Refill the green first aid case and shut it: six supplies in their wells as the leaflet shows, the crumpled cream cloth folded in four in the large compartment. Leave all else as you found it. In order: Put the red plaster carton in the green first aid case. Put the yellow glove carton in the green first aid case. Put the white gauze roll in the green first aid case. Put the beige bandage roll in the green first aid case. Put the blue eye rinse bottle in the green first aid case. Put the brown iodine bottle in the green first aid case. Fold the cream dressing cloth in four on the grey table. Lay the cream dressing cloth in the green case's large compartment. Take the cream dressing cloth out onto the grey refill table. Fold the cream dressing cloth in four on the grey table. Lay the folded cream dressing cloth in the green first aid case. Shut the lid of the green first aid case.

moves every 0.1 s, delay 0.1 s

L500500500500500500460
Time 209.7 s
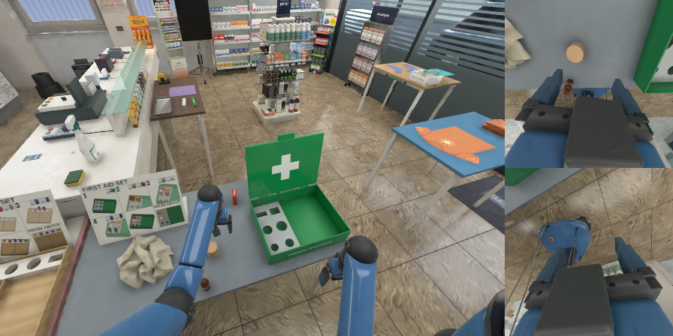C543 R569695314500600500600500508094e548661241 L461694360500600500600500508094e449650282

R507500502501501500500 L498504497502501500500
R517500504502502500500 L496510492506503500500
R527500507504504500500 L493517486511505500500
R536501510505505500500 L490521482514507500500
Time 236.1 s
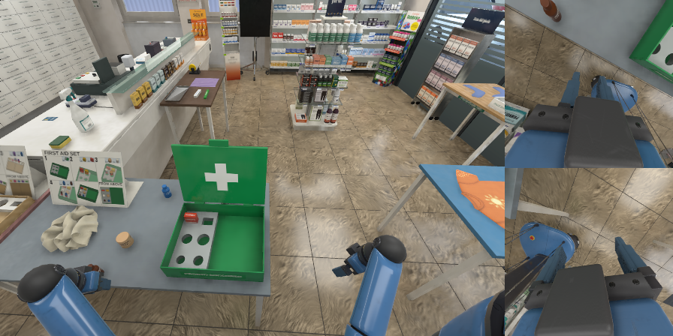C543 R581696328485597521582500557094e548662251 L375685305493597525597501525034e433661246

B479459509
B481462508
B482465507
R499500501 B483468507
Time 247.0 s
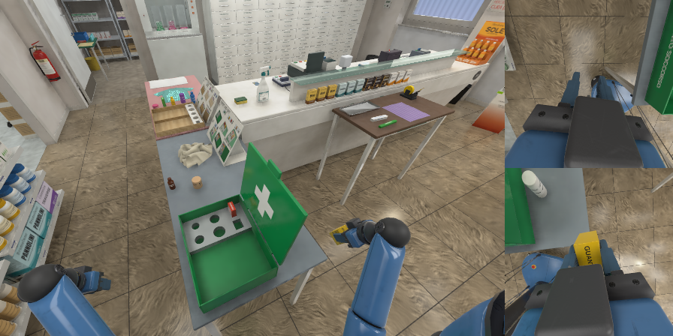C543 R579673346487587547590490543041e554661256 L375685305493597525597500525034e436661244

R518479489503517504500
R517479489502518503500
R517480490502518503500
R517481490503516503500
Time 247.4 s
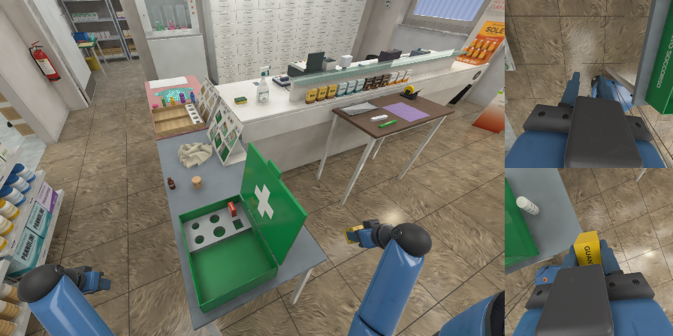C543 R587664341495584553598494518041e555661255 L375685305493597525597500525034e436661244

R515482491503515503500
R513485492502512503500
R510489494501509502500
R505494497501505501500
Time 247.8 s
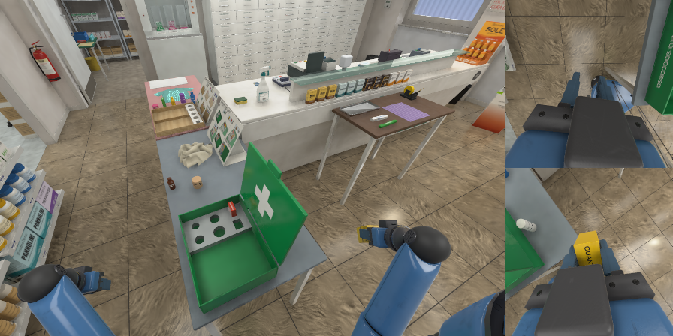C543 R593656337504582557600499495041e556661256 L375685305493597525597500525034e436661244

hold
R500499500
hold
R500500500 L500500500
R500505500e500505500 L500505500e500505500
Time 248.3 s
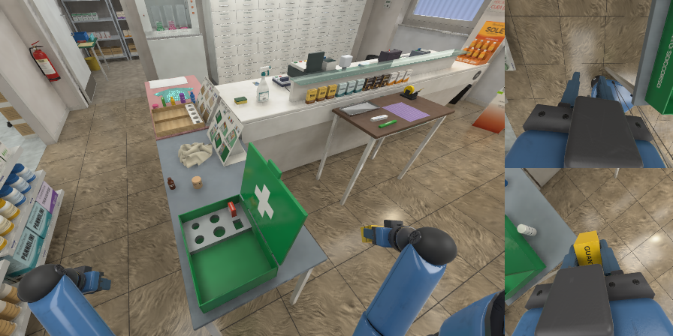C543 R595654336506582557600500491041e556661256 L375685305493597525597500525034e436661244

R500513500e500513500 L500513500e500513500
R500520500e499519499 L500520500e501519499
R500524500e498521497 L500524500e501521499
R500524500e498521498 L500524500e501521499
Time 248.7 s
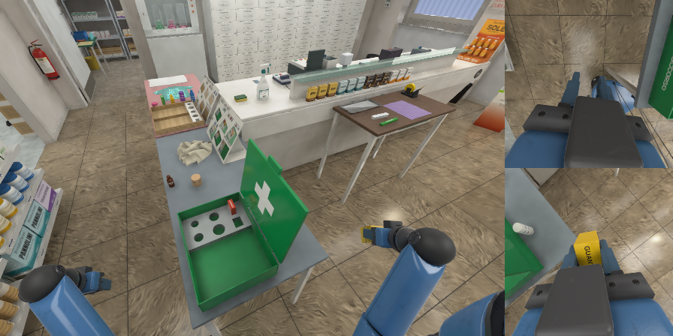C543 R595655336505582557600500491041e556660256 L375686305493597525597500525034e436660244

R500520499e500521500 L500521500e500521500
R500514499e503520504 L500514499e498520502
R500506500e503512504 L500506500e498512502
hold
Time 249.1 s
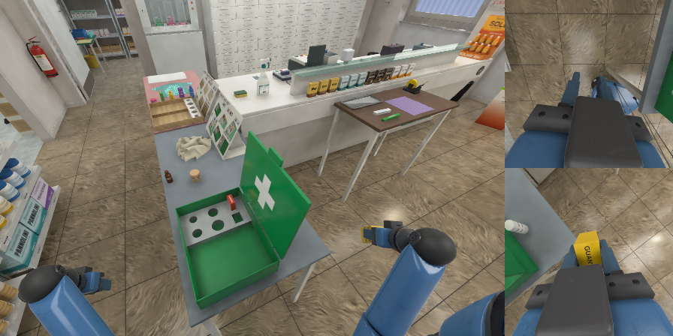C543 R595655336506582557600500491041e556660256 L375685305493597525597500525034e436660244

hold
hold
L500500499
R500502500 L500498499501500500500
R498510503499496500500 L500491501504500501500
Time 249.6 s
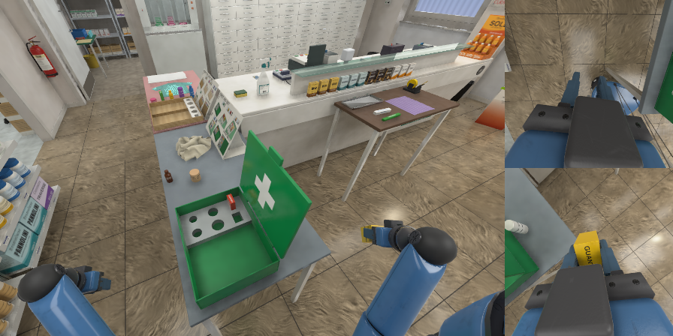C543 R595654336505582557600500491041e556661256 L375685305493597525597500525034e436661245

R495520507498491500500 L500482502509500502500
R493529509497486499500 L499474503512500503500
R492535511496483499500 L499470503514500503500
R492538512496483499500 L500474502512499503500
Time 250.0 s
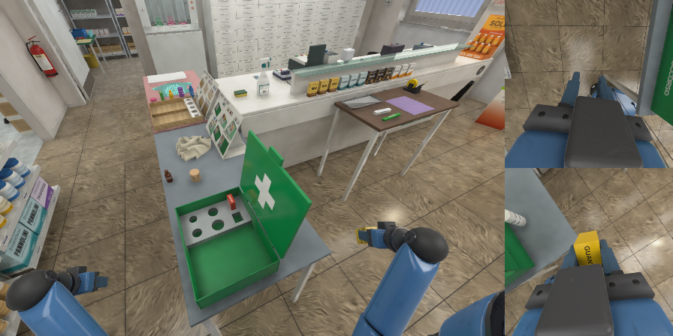C543 R593663339499583555600499504041e555661255 L375678306491593536597500525034e437661243

R491538511496483500500 L500482502509499502500
R485536508496482500500 L499491502505500501500
R477532504496483499500
R465520495497488499500
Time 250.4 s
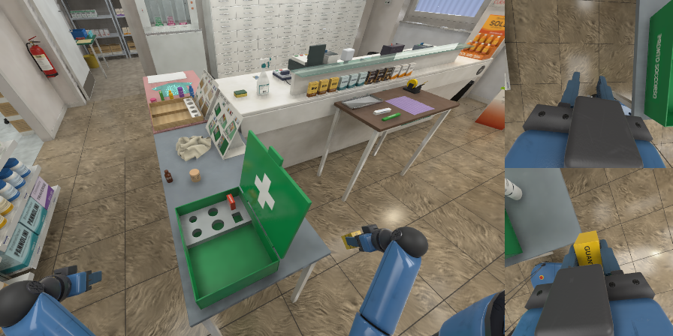C543 R588679344485587547595500530041e555661256 L375670307487587548597500526034e438662241

R455506485499493500500 L500500500
R452496479500497500500
R452492478
R452490478
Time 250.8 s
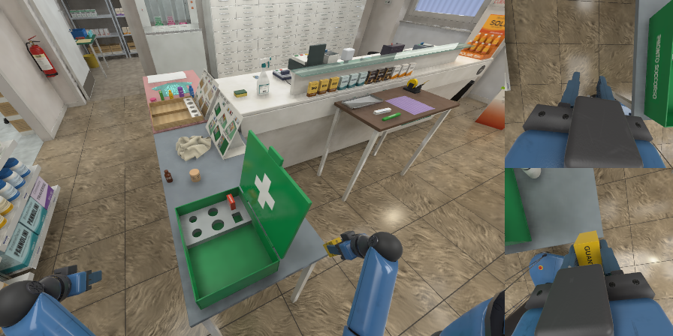C543 R570684338481588543591499542041e549662246 L375670307487587548597500526034e439662241

R453490478
R453490478
R453490478
R452490478
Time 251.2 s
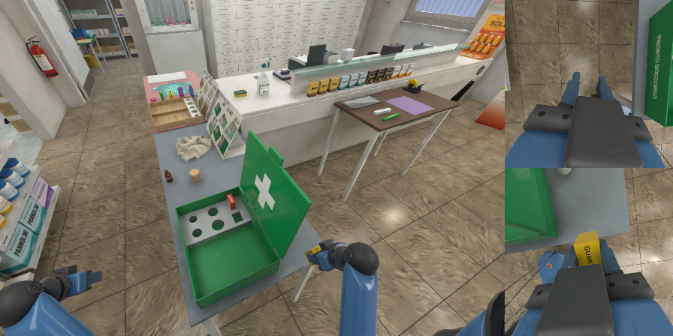C543 R549680329481588543591499542041e547660232 L375670307487587548597500525034e439662241

R452490478
R452490479
R452490481
R452492491498500500500
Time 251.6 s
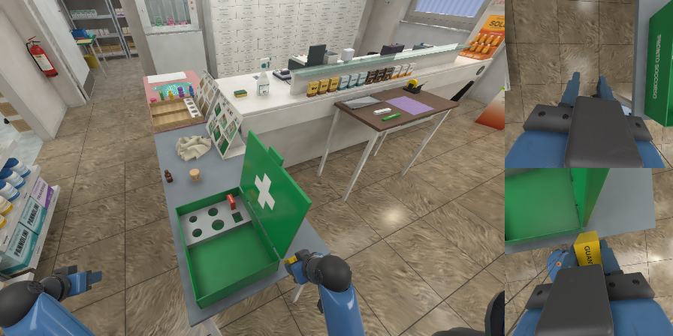C543 R528676319481588543591499542041e556658224 L375670307487587548597500525034e439662242

R453493505497500500500
R460495525496500499500
R469498540495500498500
R475499547494500498500
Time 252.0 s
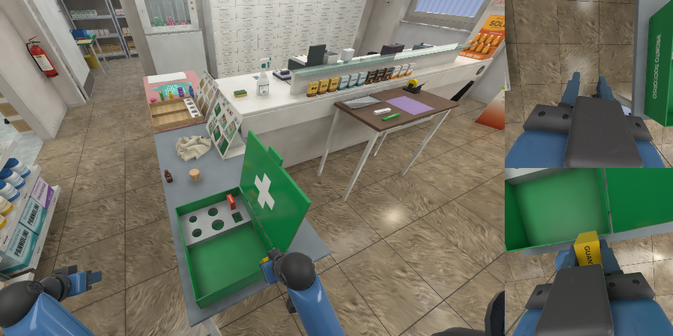C543 R509673321482590540591499542041e555661239 L375670307487587548597500525034e438662242

R479500548495500498500
R480499547495500498500
R480499546495500498500
R479499547496500498500
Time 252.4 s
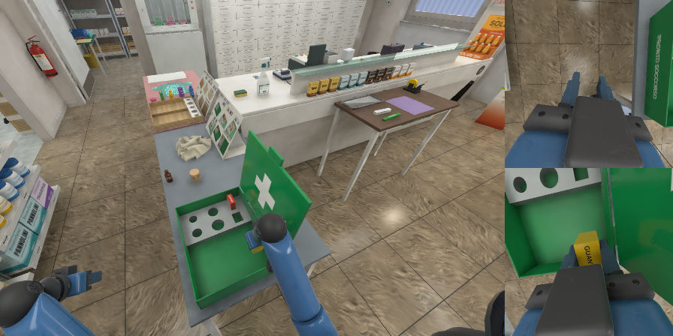C543 R499673341485594532591500542041e541660263 L375670307487587548597500525034e439662241

R479500548496500498500
R479500548495500498500
R479500547495500498500
R480501547496500497500
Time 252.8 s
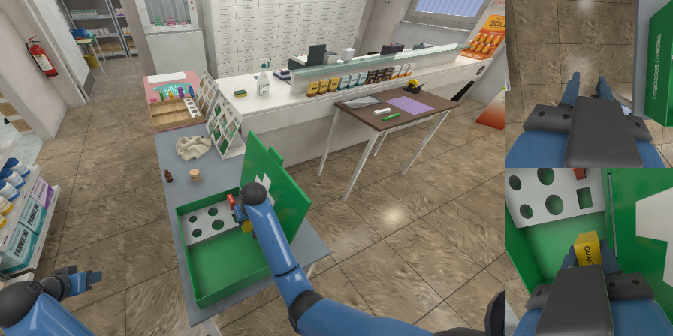C543 R489673362489596524591500542041e530651285 L375670307487587548597500526034e439662241

R480504545496500498500
R483513537497500499500
R488522528498500499500
R494530516
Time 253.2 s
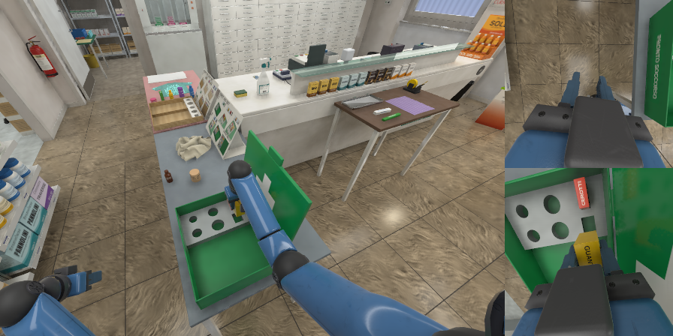C543 R481676381492598517591500542041e521638302 L375670307487587548597500525034e439662241

R498534506
R500532500
R500525499
R500515499
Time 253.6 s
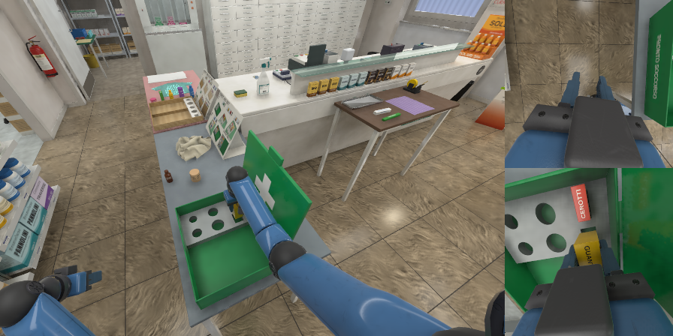C543 R479690386493598516591500542041e520635305 L375670307487587548597500525034e439662241

hold
hold
hold
R501501500
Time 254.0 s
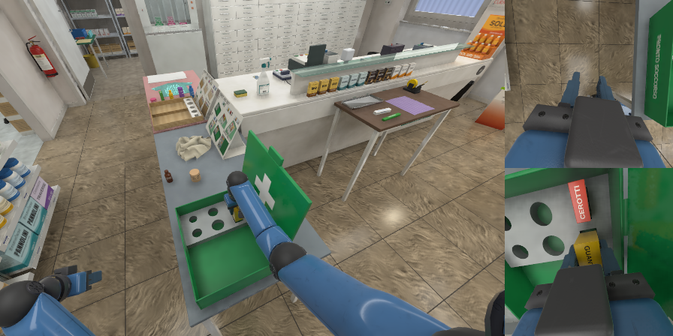C543 R479693386493598517591500542041e520635305 L375670307487587548597500525034e439662241

R500503500
R500504500
R500505501
R500505501
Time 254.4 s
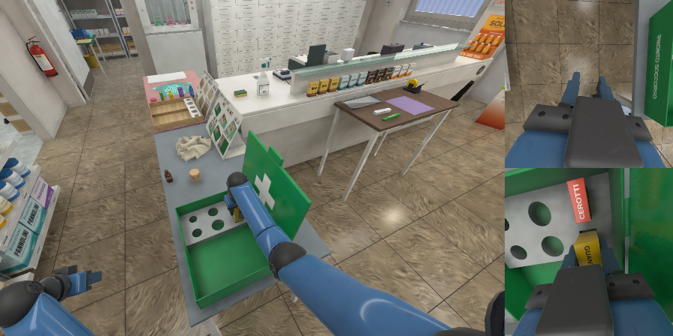C543 R479695386493598516591500542041e520635305 L375670307487587548597500525034e439662241

R500505500
R501506500
R501506500
R500505500
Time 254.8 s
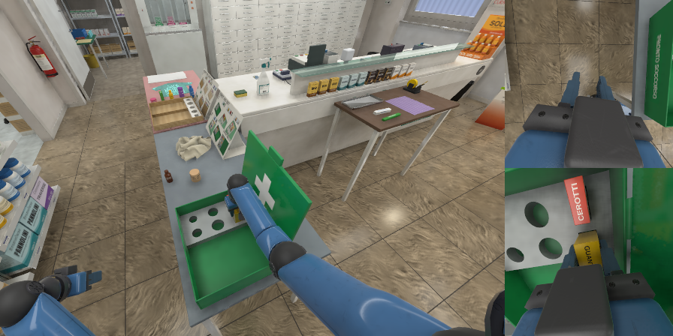C543 R479698386493598517591500542041e520635305 L375670307487587548597500525034e439662241

R500505499
R500505500
R500505500
R500505500
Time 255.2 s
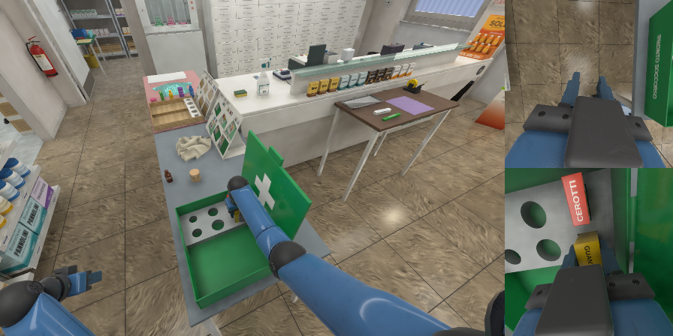C543 R479700386493598517591500542041e520634305 L375670307487587548597500525034e439662241

R500505499
R500505499
hold
R500501500
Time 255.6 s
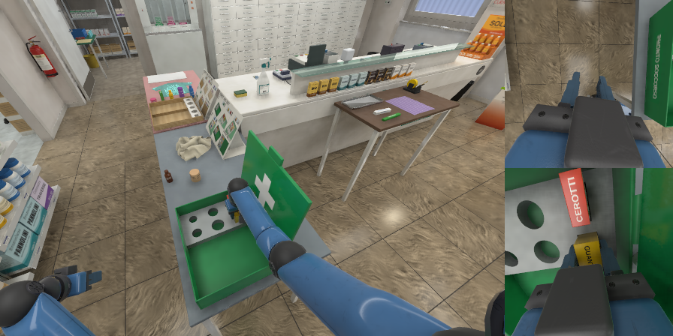C543 R479702386493598517591500542041e520634306 L375670307487587548597500525034e439662241

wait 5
R500499500
hold
R500499500
hold
hold
R500500500500500500514
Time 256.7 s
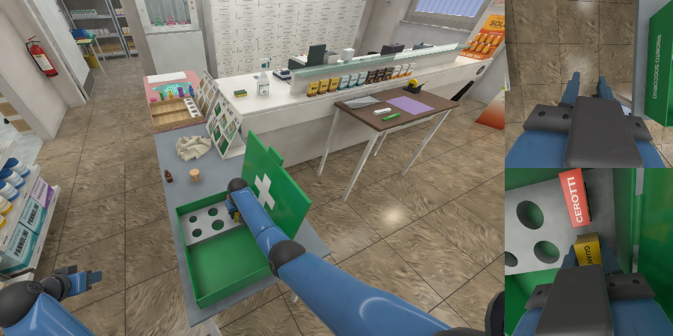C543 R479703386493598517591500542041e520634306 L375670307487587548597500525034e439662241

R500500500500500500507
hold
hold
hold
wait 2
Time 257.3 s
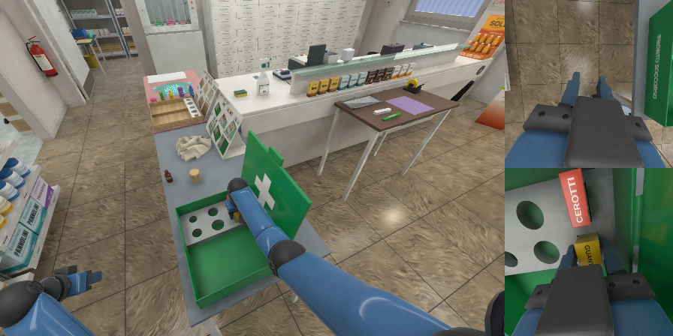C543 R479703386493598517591500542048e520634306 L375670307487587548597500525034e439662241

hold
R500485499
R500470499
R501459497
R504455492499501500528
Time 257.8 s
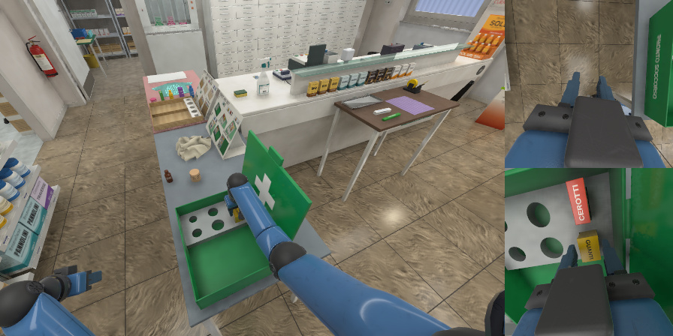C543 R479694386493598517591500542048e520635305 L375670307487587548597500525034e439662241

R510463478
R516477464500502500500
R520490455500503500500
R522497452500503500500
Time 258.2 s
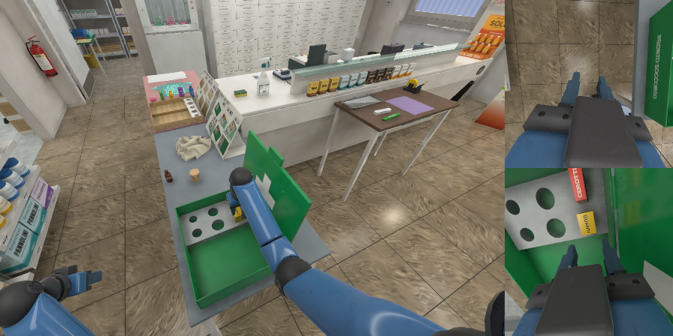C543 R484680374493598517592500540055e524642298 L375670307487587548597500525034e439662241

R522501450500503499500
R522502450500503500500
R521501451500503500500
R522501451500503500500
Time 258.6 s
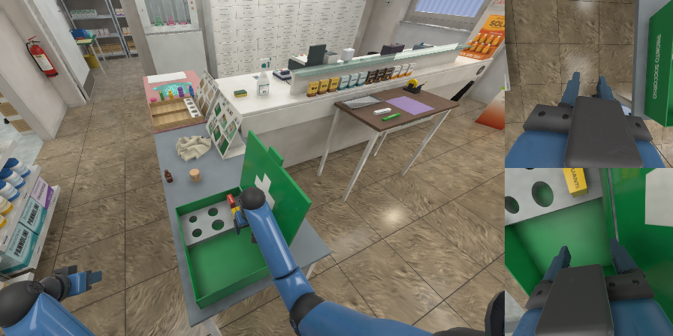C543 R494680353493598519593500536076e532654281 L375670307487587548597500525034e439662241

R522501451500503500500
R522501451499503500500
R522501451499503500500
R523501452500503500500
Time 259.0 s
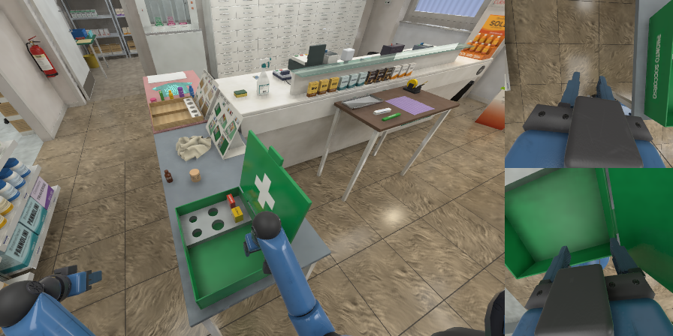C543 R503680332494598519595500532076e541660263 L375670307487587548597500525034e439662241

R528501456500503500500
R534501463500504500500
R542501483500504500500
R548501503500504499500
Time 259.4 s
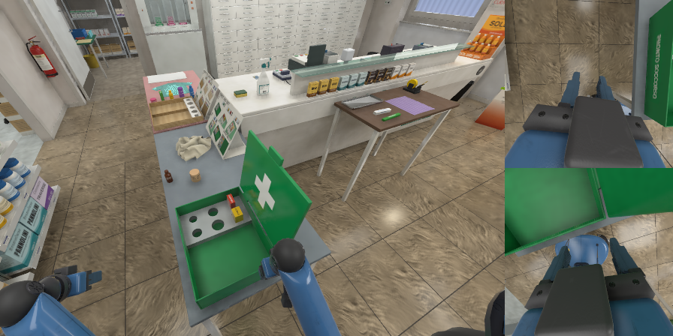C543 R517680315494598520596500527076e552662244 L375670307487587548597500525034e439662242

R550501515499504499500
R549500521499504500500
R549500524500504499500
R549500523500504499500
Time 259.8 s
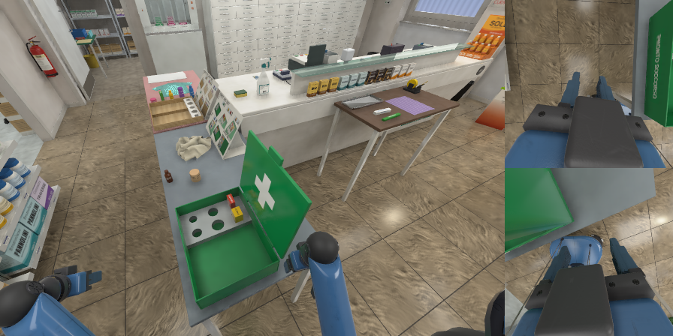C543 R538680322495598520598501521076e551661240 L375670307487587548597500525034e439662241

R549500523500504499500
R550500523501504499500
R550500523501504499500
R549501523500504499500
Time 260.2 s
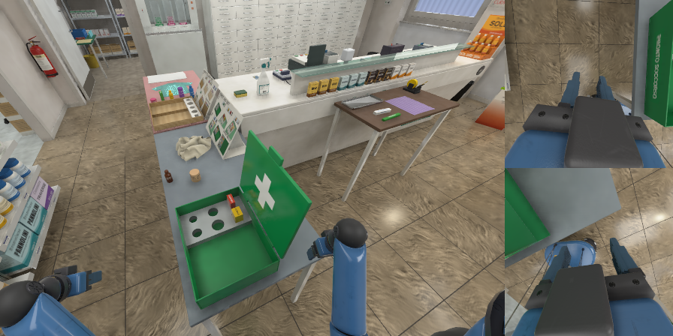C543 R559680332496598521599501516076e550662249 L375670307487587548597500525034e439662241

R549500523500504499500
R550500523500504499500
R551498520502504499500
R550495513504505499500
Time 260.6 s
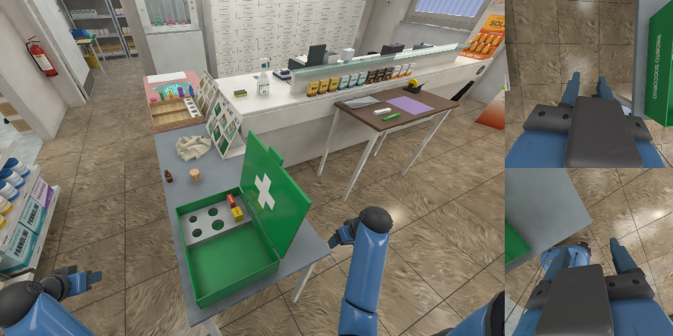C543 R581680341498598521600500510076e555660262 L375670307487587548597500525034e439662241

R545490496508507499500
R538485479513508500500
R529482469516509499500
R521481466515508499500
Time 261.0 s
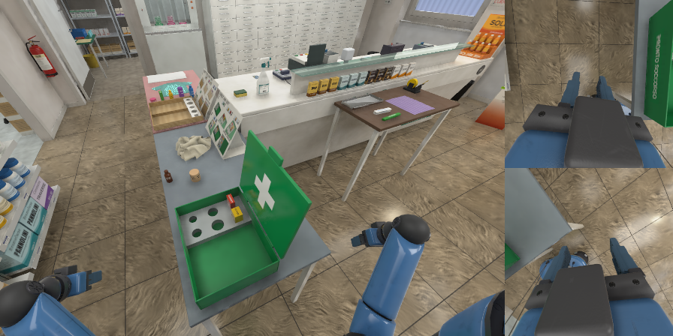C543 R599675337500594535600500499076e559660262 L375670307487587548597500525034e438662241

R515485472512506499500
R511490481508504499500
R506496492504502500500
R502499498
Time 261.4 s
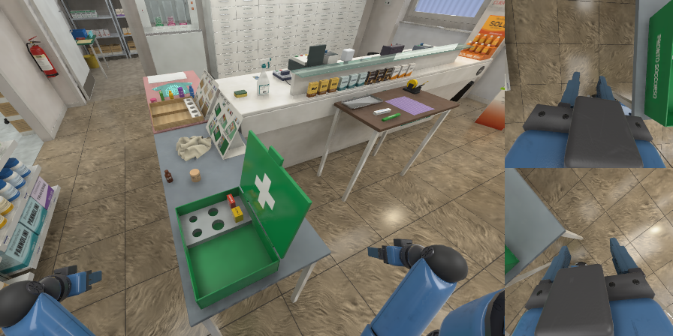C543 R605669327505587550600500491076e554662252 L375670307487587548597500525034e439662242

R500500500
hold
hold
hold
B501496500
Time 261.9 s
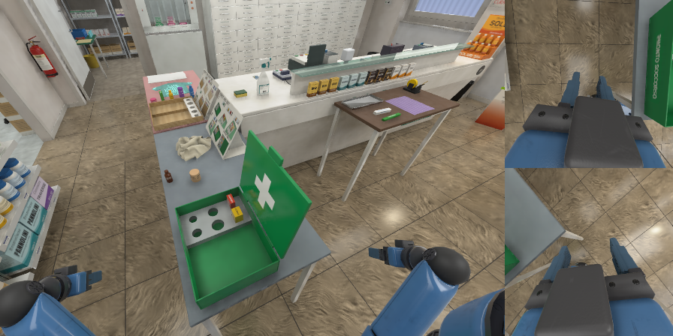C543 R605669326504587550600500491076e553662251 L375670307487587548597500525034e439662241

B504484501
B508471502
B510465502
B509469501
